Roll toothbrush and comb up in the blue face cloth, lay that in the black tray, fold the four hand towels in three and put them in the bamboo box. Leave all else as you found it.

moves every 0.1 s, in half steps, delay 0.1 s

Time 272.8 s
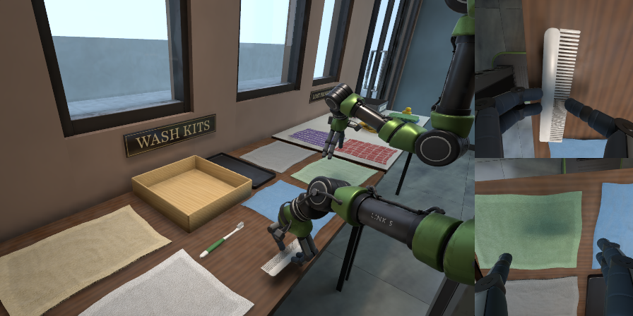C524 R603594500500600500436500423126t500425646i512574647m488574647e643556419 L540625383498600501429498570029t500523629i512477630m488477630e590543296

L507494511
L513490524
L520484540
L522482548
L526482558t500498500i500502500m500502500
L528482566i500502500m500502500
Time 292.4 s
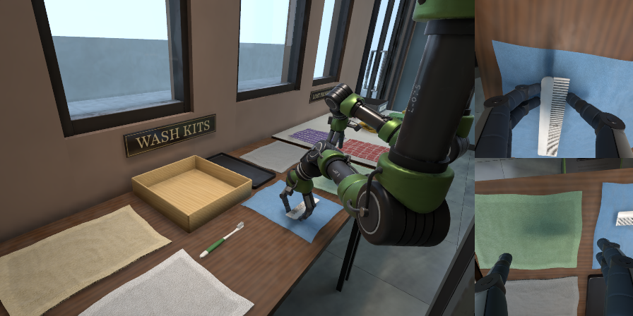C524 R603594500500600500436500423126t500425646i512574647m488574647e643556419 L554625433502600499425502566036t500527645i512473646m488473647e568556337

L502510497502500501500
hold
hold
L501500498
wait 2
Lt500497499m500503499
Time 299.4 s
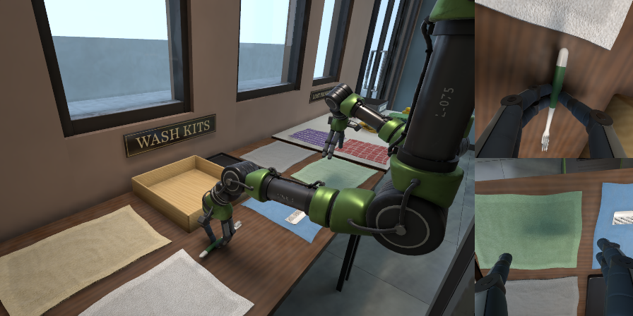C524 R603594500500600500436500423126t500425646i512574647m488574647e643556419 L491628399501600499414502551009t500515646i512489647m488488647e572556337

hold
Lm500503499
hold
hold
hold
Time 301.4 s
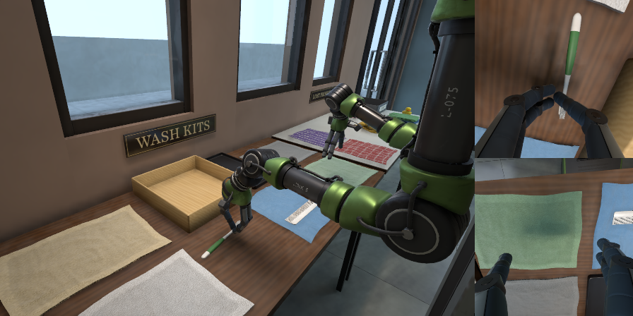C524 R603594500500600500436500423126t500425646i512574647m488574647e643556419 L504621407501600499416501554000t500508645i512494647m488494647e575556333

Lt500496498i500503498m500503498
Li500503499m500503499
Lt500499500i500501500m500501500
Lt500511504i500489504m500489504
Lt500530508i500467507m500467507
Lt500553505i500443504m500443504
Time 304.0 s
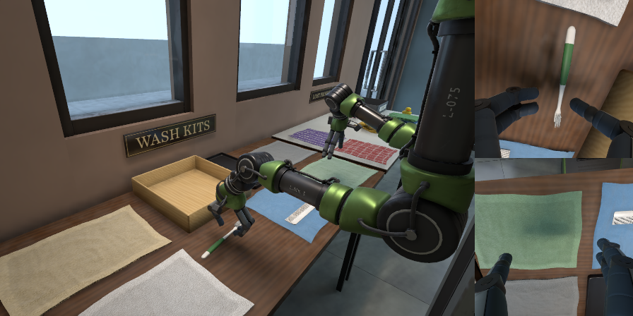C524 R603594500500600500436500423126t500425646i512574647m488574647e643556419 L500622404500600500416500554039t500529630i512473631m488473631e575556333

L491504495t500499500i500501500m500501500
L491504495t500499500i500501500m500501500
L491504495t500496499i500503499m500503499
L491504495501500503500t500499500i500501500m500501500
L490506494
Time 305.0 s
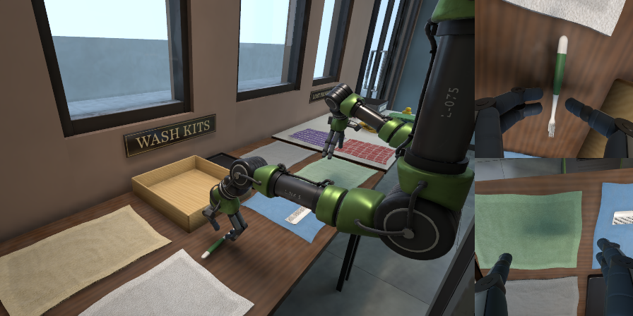C524 R603594500500600500436500423126t500425646i512574647m488574647e643556419 L495625402499600500416499554029t500523629i512478630m488478630e574556335

L492506493
L493506496
L493504496
L493502496
L493502496502500501500
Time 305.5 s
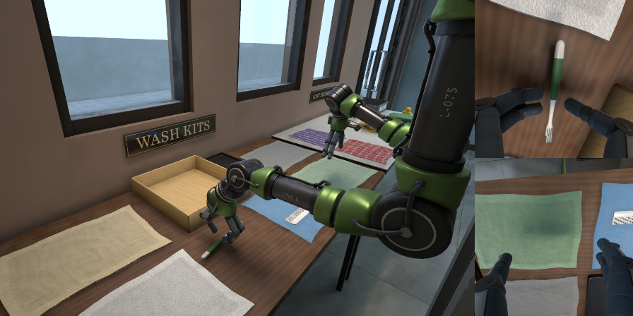C524 R603594500500600500436500423126t500425646i512574647m488574647e643556419 L493626401499600500416499553028t500523629i512478630m488478630e574556336

L495502497
hold
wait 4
L501502498
L501506498
L501512498
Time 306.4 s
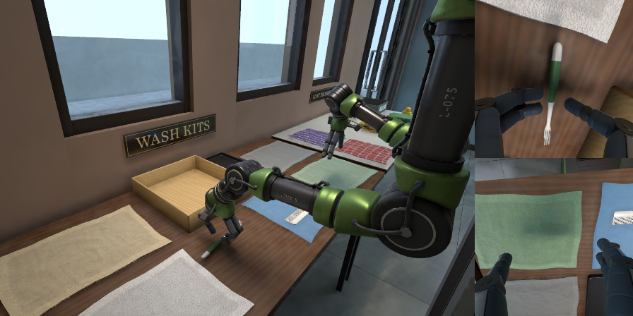C524 R603594500500600500436500423126t500425646i512574647m488574647e643556419 L492626401499600501416498554028t500523629i512478630m488478630e573556336

L501518498
L501520498
L501520498
L501516498
L501512498
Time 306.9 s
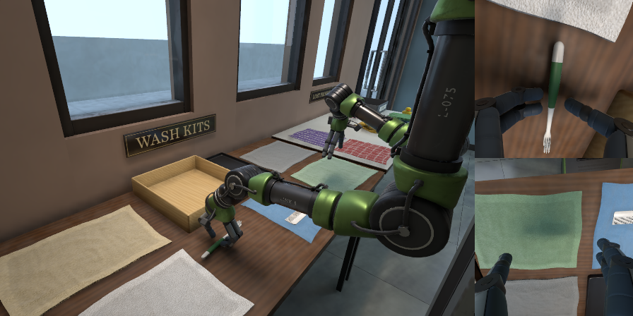C524 R603594500500600500436500423126t500425646i512574647m488574647e643556419 L492630401499600501416498553028t500523629i512478630m488478630e573556336

hold
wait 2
L503500499
hold
L501502498
L501502498
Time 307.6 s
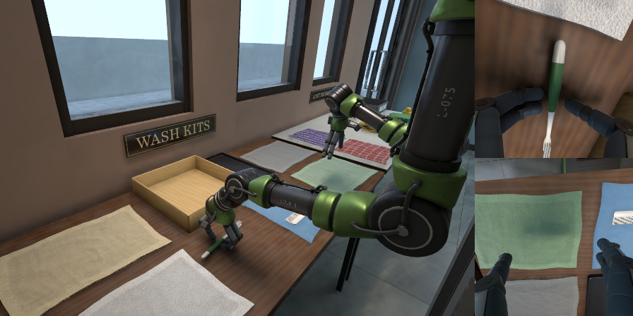C524 R603594500500600500436500423126t500425646i512574647m488574647e643556419 L493632401499600501416498553028t500523629i512478630m488478630e573556337

L501502498
L501504498
hold
hold
L501502498498500499500t500501501
Lt500502501
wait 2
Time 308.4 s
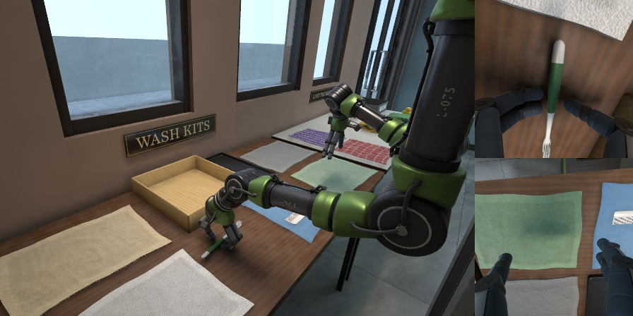C524 R603594500500600500436500423126t500425646i512574647m488574647e643556419 L492633401499600501416498553027t500522629i512478630m488478630e572556337

Lt500502502
Lt500503502
hold
Lt500503502
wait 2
L501504498500500500500t500503502
L501504498502500501500t500504502
L502502497
hold
L501502498
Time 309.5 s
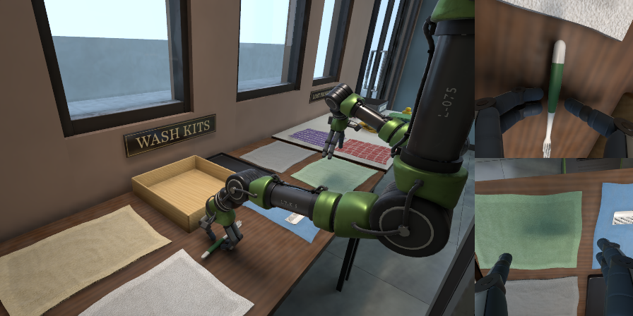C524 R603594500500600500436500423126t500425646i512574647m488574647e643556419 L493632400498600502416497553029t500523629i512478630m488478630e573556336

Lt500503502
L500502500500500500500
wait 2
Lt500496500i500505500m500505500
Lt500495500
Lt500495500
Lt500495500i500505500m500505500
Lt500495500i500505500m500505500
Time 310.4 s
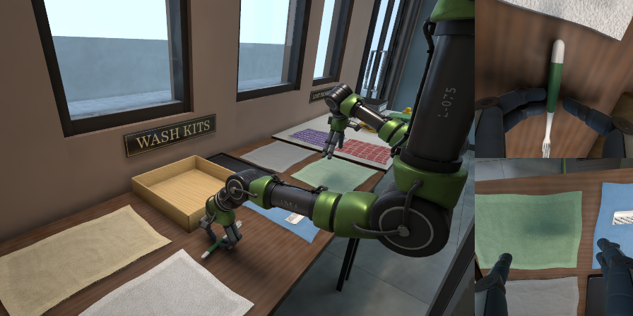C524 R603594500500600500436500423126t500425646i512574647m488574647e643556419 L492632401498600502416497553020t500519629i512482630m488482630e573556336

Lt500495500
Lt500495500i500505500m500505500
Lt500496500i500505500m500505500
Lt500501500i500502500
Lt500499499i500500499m500500499
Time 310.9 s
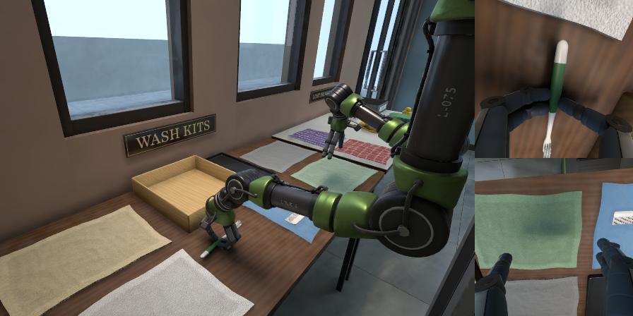C524 R603594500500600500436500423126t500425646i512574647m488574647e643556419 L492632401498600502416497553009t500514629i512488631m488488631e573556336

Lt500497498i500501498m500501498
Li500501499m500500499
Lm500501500
L502502497
hold
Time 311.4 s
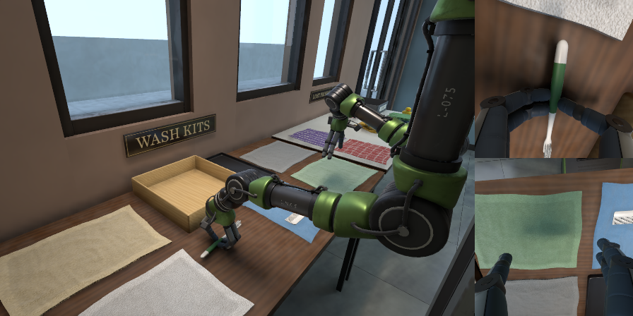C524 R603594500500600500436500423126t500425646i512574647m488574647e643556419 L492633401498600502416497553009t500513628i512488630m488488630e573556336

Li500502499m500502499
hold
hold
L501502498
hold
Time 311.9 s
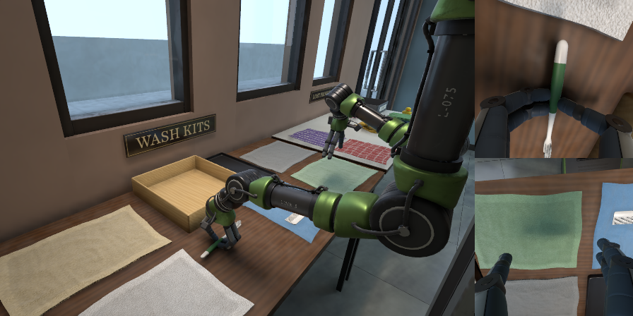C524 R603594500500600500436500423126t500425646i512574647m488574647e643556419 L493633401498600502416497553008t500513628i512488630m488488630e573556336

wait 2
L501496498
L501494498
L501488498
L501480498
L501476498
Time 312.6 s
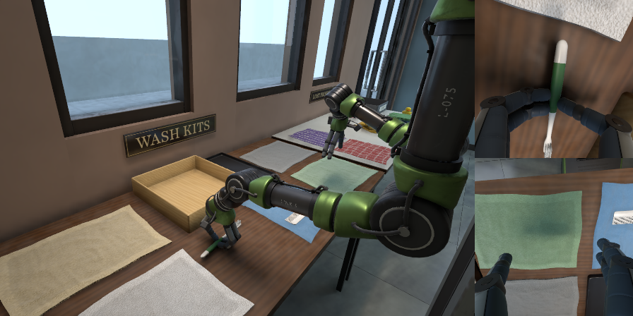C524 R603594500500600500437500423126t500425646i512574647m488574647e643556419 L492631401498600502416497554008t500513628i512488630m488488630e573556336

L503478499
L503484499
hold
hold
hold
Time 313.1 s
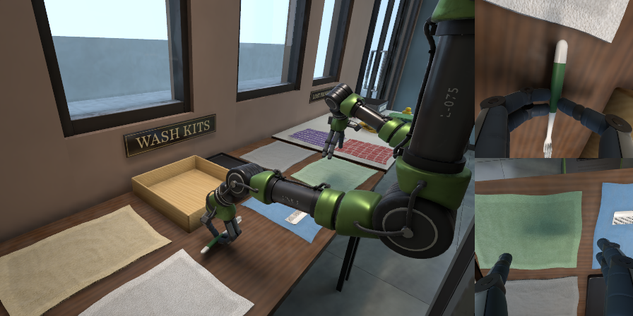C524 R603594500500600500436500423126t500425646i512574647m488574647e643556419 L493628401498600501416497554008t500513628i512488630m488488630e574556336

L514494508t500498500
L531488518
L550486530500502500500
L563486535500504500500
L575490542500506500500i500502500
L584492547500506500500
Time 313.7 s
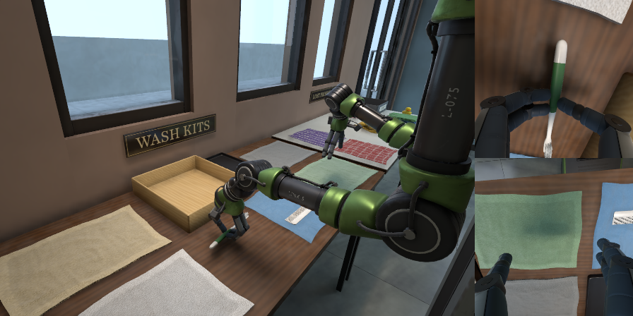C524 R603594500500600500436500423126t500425646i512574647m488574647e643556419 L501626406498600501416497555008t500513629i512488630m488488630e575556332

L590496551500506500500
L592498553500506500500
L593498555501506498500
L596500555501506498500
L596498555501508498500
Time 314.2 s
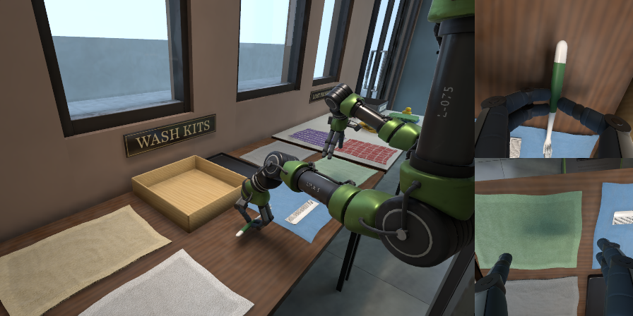C524 R603594500500600500436500423126t500425646i512574647m488574647e643556419 L519625416497600501419497558008t500513629i512488630m488488630e573556330

L596500555
L594498554501506498500
L594500554501506498500
L592500553500508500500
L591502550500508500500
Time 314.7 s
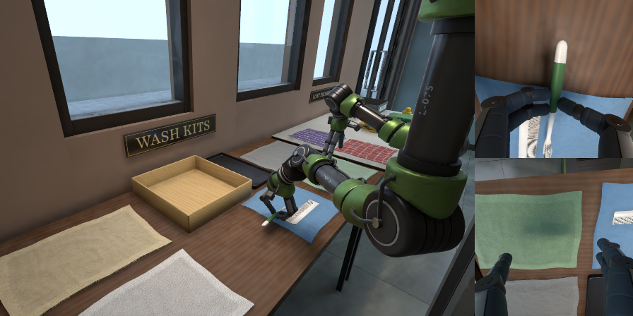C524 R603594500500600500436500423126t500425646i512574647m488574647e643556419 L542625430498600501422497562008t500513629i512488630m488488630e569556335

L582506546
L573512539501504498500
L558518532501504498500
L547520523
L530514513
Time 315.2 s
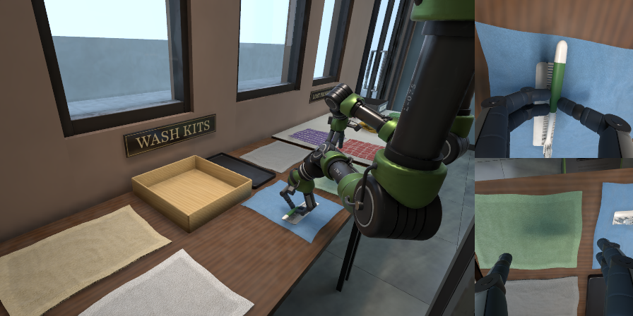C524 R603594500500600500436500423126t500425646i512574647m488574647e643556419 L557628439497600501424497565008t500513629i512488630m488488630e568556342

hold
hold
L501500498
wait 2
L499500497
L499502497
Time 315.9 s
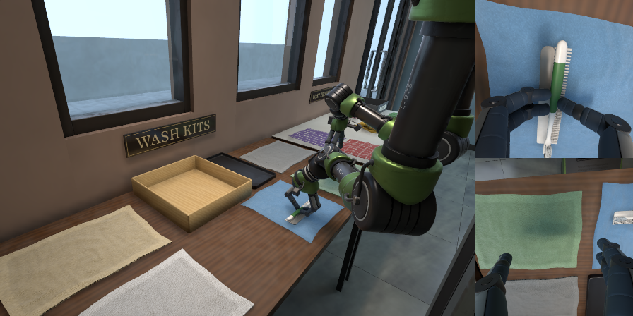C524 R603594500500600500436500423126t500425646i512574647m488574647e643556419 L560630441498600501425498566008t500513629i512488630m488488630e568556344

hold
hold
hold
Lm500501500
Lt500499500i500501500
Lt500501500i500499500m500499500
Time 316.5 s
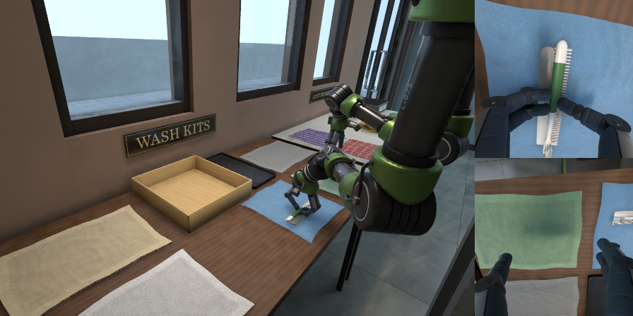C524 R603594500500600500436500423126t500425646i512574647m488574647e643556419 L560630441498600501425498566008t500513629i512488631m488488630e568556344

Lt500502500i500498500m500498500
Lt500504500i500496500m500496500
Lt500506500i500493500m500494500
Lt500510500i500490500m500491500
Lt500508500i500492500m500492500
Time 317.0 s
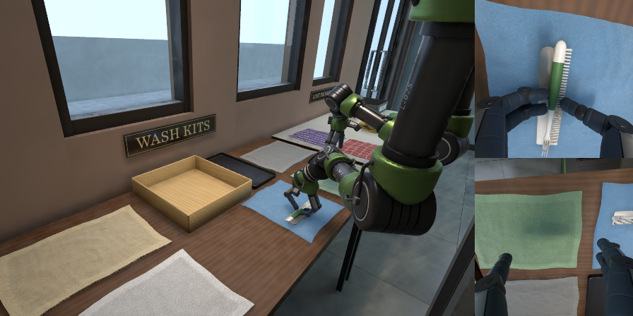C524 R603594500500600500436500423126t500425646i512574647m488574647e643556419 L560630441498600501425498566018t500518629i512483631m488484630e568556344

hold
hold
hold
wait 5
L505466484
L507434469
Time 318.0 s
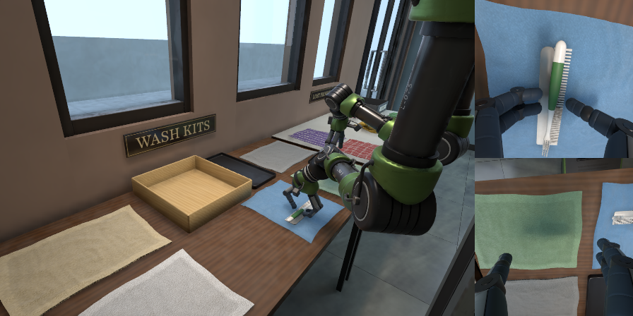C524 R603594500500600500436500423126t500425646i512574647m488574647e643556419 L560630441498600501425498566031t500525630i512476631m488477630e568556344

L508414447498500499500
L510420436498500496500
L507446449
L505472473
L502492492498500499500
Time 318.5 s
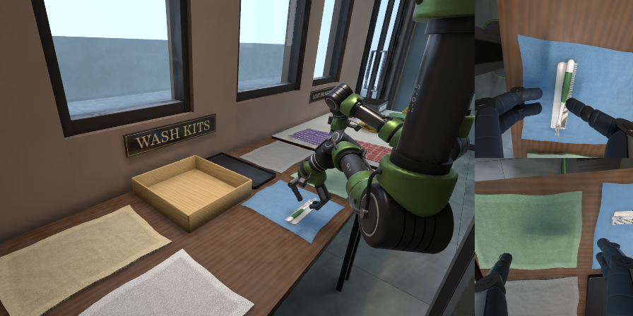C524 R603594500499600500436500423126t500425646i512574647m488574647e643556419 L562615431499600501425499566031t500525630i512476631m488477630e567556333

hold
L500500500
hold
Lt500506506i500494506m500494506
Lt500522515i500479514m500479515
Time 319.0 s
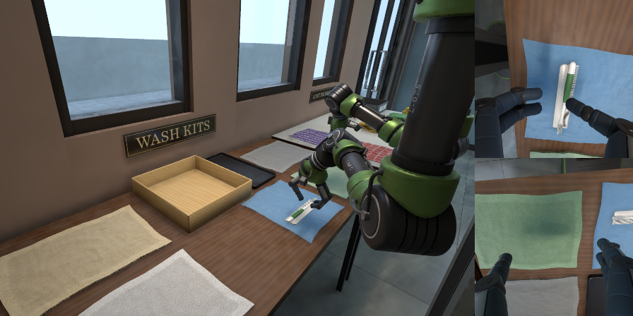C524 R603594500500600500436500423126t500425646i512574647m488574647e643556419 L562614430500600500425500566031t500525630i512476631m488477630e567556333

Lt500539517i500461517m500461517
Lt500540511i500457510m500457510
hold
Lt500515498i500485498m500485498
Lt500507498m500495499
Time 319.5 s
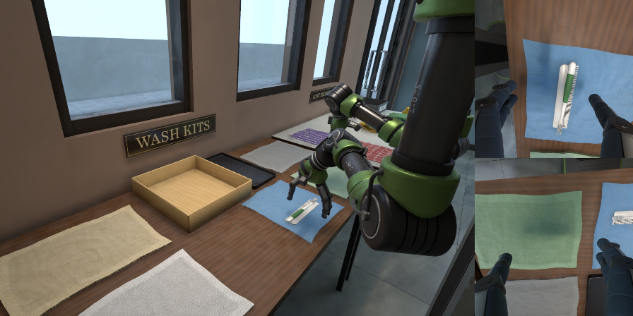C524 R603594500500600500436500423126t500425646i512574647m488574647e643556419 L562614430500600500425500566120t500568647i512431648m488431648e567556333

hold
Rt500504500i500496500m500496500 Lt500497500i500504500m500504500
R499502490500496500500t500512500i500488500m500488500 L502500497t500488500i500512500m500512500
R498504485500490500500 L503500495i500512500m500512500
R495506476500484500500t500511499i500489499m500489499 L501500494t500489499i500511499m500511499
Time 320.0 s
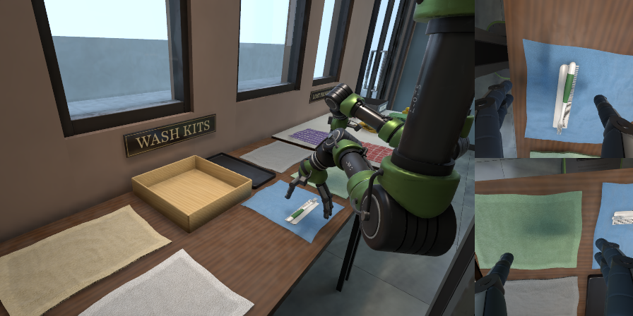C524 R603594500500600500437500422122t500430646i512569647m488569647e643556419 L562614430500600500425500566121t500570646i512431647m488432647e567556333

R493506473500478500500t500511499i500490499m500490499 L502500492t500490500i500511500m500511500
R493508468500474500500t500511500i500489500m500489500 L502500492t500489500i500511500m500512500
R493510465500470500500t500512500i500488500m500488500 L503500490t500488500i500512500m500512500
R491512464502470501500t500513500i500487500m500487500 L502500489t500489500i500512500m500512500
R491512464500470500500t500512500i500488500m500488500 L502500489t500489500i500512500m500512500
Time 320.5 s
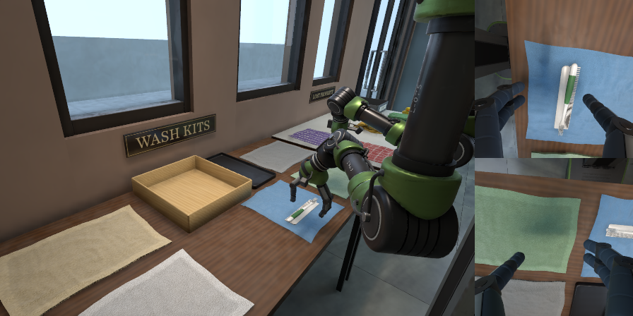C524 R601596494500600500451500413087t500447645i512552647m488552647e648555414 L562615429500600500425500566086t500552646i512449647m488450647e567556331

R492512463500468500500t500512500i500488500m500488500 L503500490t500488500i500512500m500512500
R492512463500468500500t500512500i500488500m500488500 L502500492t500488500i500512500m500512500
R490512462499468502500t500512500i500488500m500488500 L502500492t500488500i500512500m500512500
R489512463499470502500t500512500i500488500m500488500 L503500490t500488500i500512500m500512500
R490512462500468500500t500512500i500488500m500488500 L503500490t500488500i500512500m500512500
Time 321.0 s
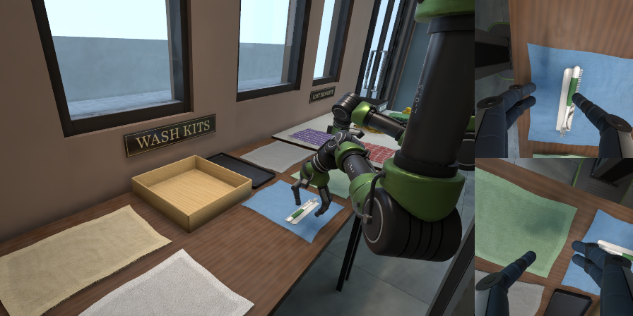C524 R599599485500600500475500403048t500467646i512532647m488532647e657553408 L563615427500600500425500566048t500534646i512468647m488468647e567556330

R490512462502468501500t500503500i500498500m500498500 L503500490t500496499i500503499m500503499
R490512462502468501500t500512497i500491498m500491498 L502500489t500487496i500510497m500510497
R492512463500470500500t500502500i500498500m500498500 L502500489t500497500i500502500m500501500
R492512463499470502500t500512497i500490498m500490498 L503500490t500488497i500509498m500509498
R490514462499468502500t500499501i500499501m500499501 L502500492t500501502i500500502m500500502
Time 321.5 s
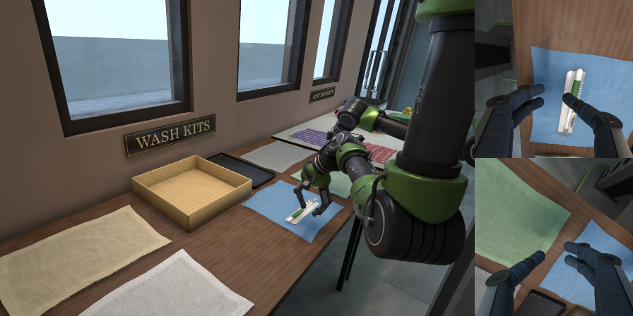C524 R597602477500600500499500400026t500479644i512522646m488522646e664551405 L563615425500600500425500566025t500521644i512479646m488479645e566556328

R489514463500468500500t500507498i500495499m500495499 L502502492t500494498i500505499m500505499
R490514462500468500500t500496502i500502501m500502501 L501502491t500504502i500498501m500498501
R492512463500468500500i500501501m500501501 L503502490
R492514463500470500500i500502501m500502501 L503502490i500498501m500498501
R490516462500470500500 L503502490
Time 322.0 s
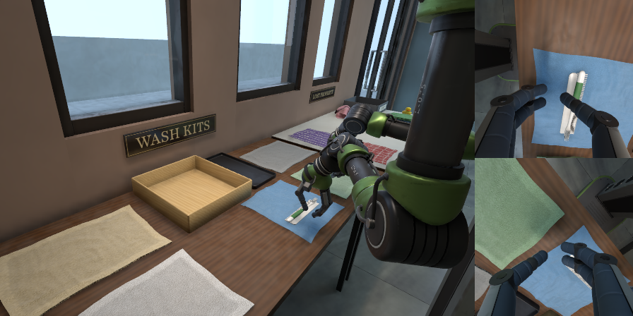C524 R595605470500600500521500402022t500481645i512520646m488520646e670548404 L564615424500600500425500566021t500519645i512481646m488481646e566555326

R490518462499470502500 L501504491t500501500
R492520463499470502500 L501504491
R492522463500470500500 L502506492
R492524463500470500500 L502508492
R492526463500470500500 L502510492
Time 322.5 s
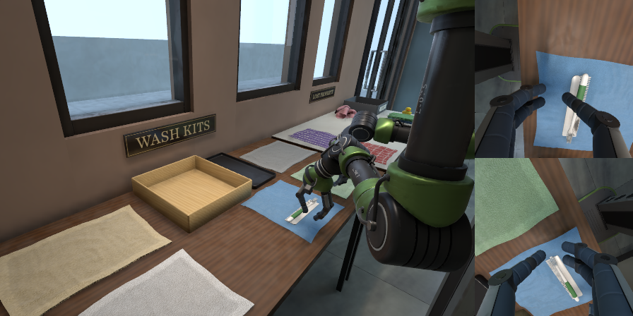C524 R592610461500600500545500410024t500479646i512520647m488520647e677546406 L564617422500600500425500566025t500521645i512480647m488480646e566555325

R494526464499472502500 L501510491
R494528464499472502500 L502510489
R494526464500472500500 L503510490
R493526465500472500500 L502508492
R493524468500472500500 L501508494
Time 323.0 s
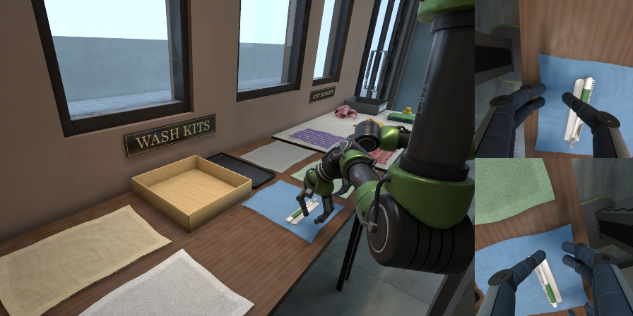C524 R591616453500600500563500422024t500479646i512520647m488520647e682544410 L565619420500600500425500566025t500521645i512480647m488480646e565555323

R494522471499476502500 L501508494
R495520474499480502500 L501506494
R495516476500486500500 L501504494
R498510485500492500500 L502502497
L501502498
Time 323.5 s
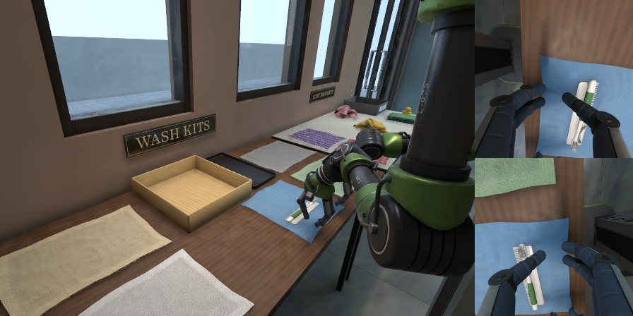C524 R590620448500600500574500433024t500479646i512520647m488520647e683544413 L565620419500600500425500566025t500521645i512480647m488480646e565555322

hold
hold
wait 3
R497500501
hold
hold
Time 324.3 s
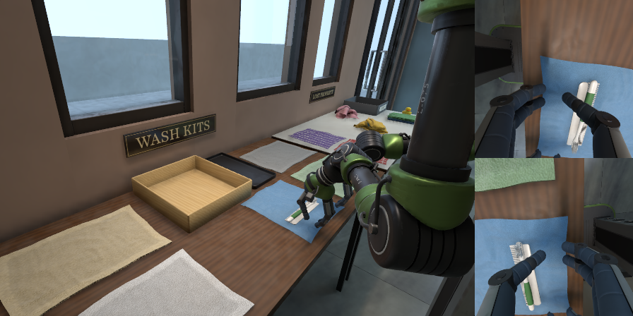C524 R590621447500600500575500434024t500479646i512520647m488520647e684544413 L565621419500600500425500566025t500521645i512480647m488480646e565555322

hold
R500504500 L500504500
R500508500 L500508500
R501514498500498500500 L498516499
R501518498 L497520501
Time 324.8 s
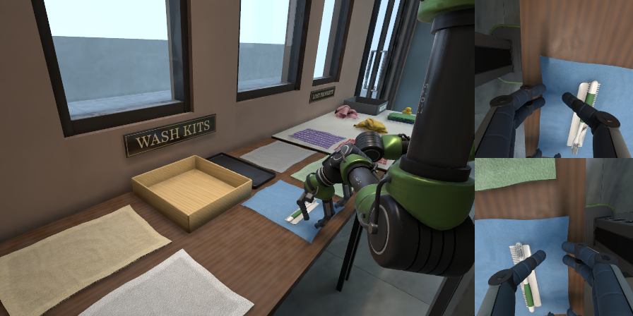C524 R589622447500600500575500434024t500479646i512520647m488520647e683544413 L565621419500600500425500566025t500521645i512480647m488480646e565555323

R501522498 L497524501
R501524498 L499522502
R500520500 L498520499
R501516498 L497516501
hold
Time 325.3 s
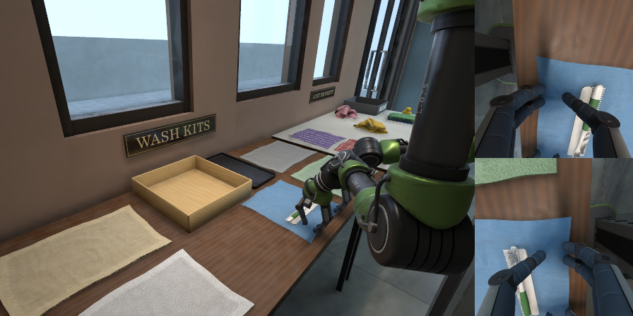C524 R589626447500600500576500435024t500479646i512520647m488520647e682545413 L564626419500600500425500566025t500521645i512480647m488480646e565555323

L500504500
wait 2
R500500500 L501500498
R500502500 L501502498
R500504500 L501504498
R500506500 L498506499
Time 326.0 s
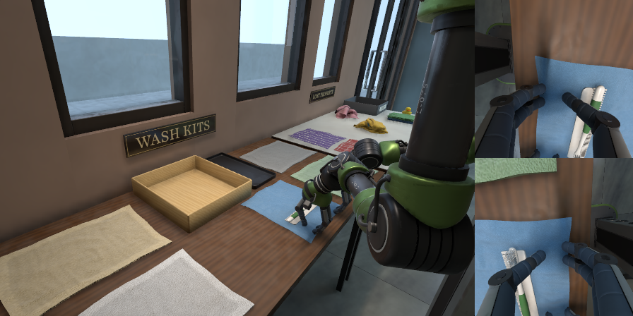C524 R590627447500600500576500435024t500479646i512520647m488520647e682545413 L564628419500600500425500566025t500521645i512480647m488480646e566555324

L500506500
R499504497 L500506500
R499504497 L501506498
hold
R500504500
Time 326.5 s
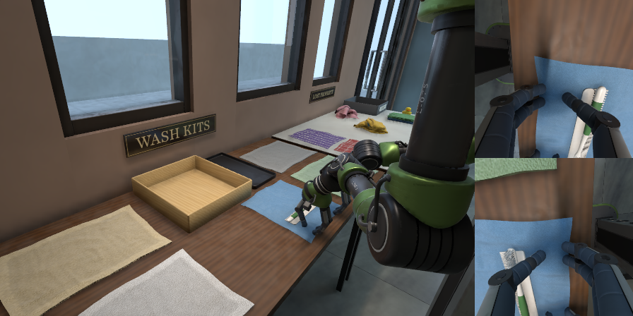C524 R589628447500600500576500435024t500479646i512520646m488520646e682545414 L564628419500600500425500566024t500521645i512480646m488480646e566555324

hold
L498504499
Rt500499500 Lm500499501
Li500499501
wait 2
Rt500505500i500496500m500496500 Lt500495500i500505500m500505500
hold
Ri500496500m500495500 Li500505500
Rt500505500i500496500m500496500 Lt500495500i500505500m500505500
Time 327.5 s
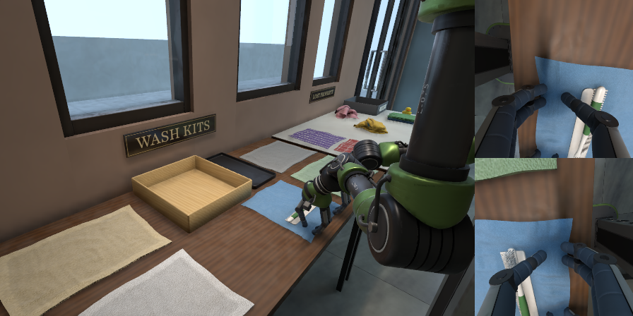C524 R589628447500600500576500435019t500482645i512518646m488518646e681545414 L564628419500600500425500566019t500519645i512483647m488483646e566555324

Rt500505500i500496500m500496500 Lt500495500i500505500m500504500
Ri500496500m500496500 L501504498m500504500
Rt500505500i500496500m500496500 Lt500495500i500505500m500504500
Rt500505500i500496500m500496500 Lt500496500i500504500m500504500
Ri500496500m500496500 Lt500496500i500504500m500504500
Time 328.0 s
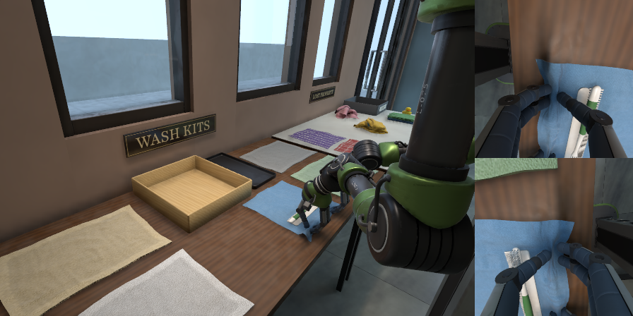C524 R589628447499600500576500435008t500488645i512513646m488512646e681545414 L564628419500600500425500566007t500513645i512489646m488488646e566555324

Rt500504500i500496500m500496500 Lt500495500i500505500m500504500
R503504499t500504500i500496500m500496500 Lt500495500m500504500
Rt500504500i500496500m500496500 Lt500500499i500506500m500505500
Rt500505500i500496500m500496500 Lt500502500i500505500m500505500
Rt500500499i500495500m500495500 Li500506500m500506500
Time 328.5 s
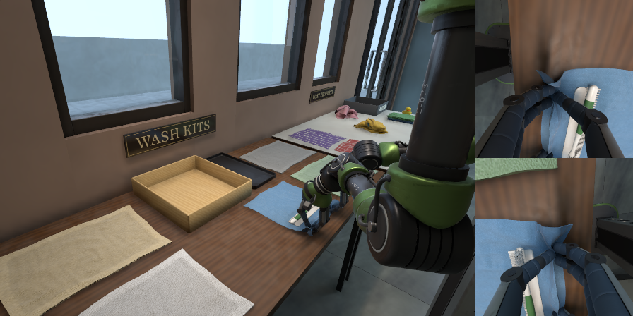C524 R589628447499600500576501435000t500493646i512508646m488507646e681545414 L564628419500600500425500566000t500508646i512493647m488492647e566555324

Rt500500499i500495500m500495500 Li500505500m500506500
Ri500494500m500494500 Lt500495498i500504498m500504498
R502504501t500506498i500496498m500496498 Lt500483492i500512494m500512494
Rt500518492i500488494m500489494 L498504499t500473484i500520488m500520488
Rt500528484i500481489m500481489 Lt500471483i500522487m500522487
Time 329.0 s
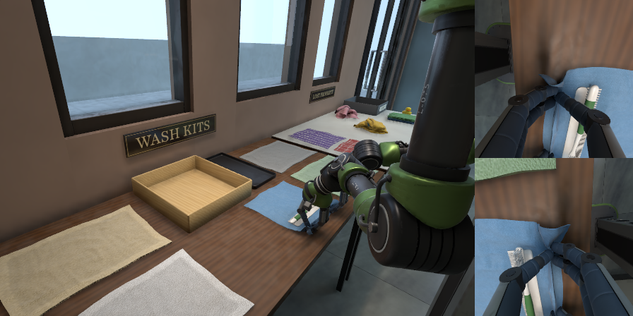C524 R589628447500600500576500435000t500491646i512505647m488504647e682545414 L565628419500600500425500566000t500510645i512498647m488497647e566555324

Rt500529481i500478487m500479487 L498504499t500473484
Rt500528482
Rm500480488 L499506497
Rt500526483
hold
R502504501
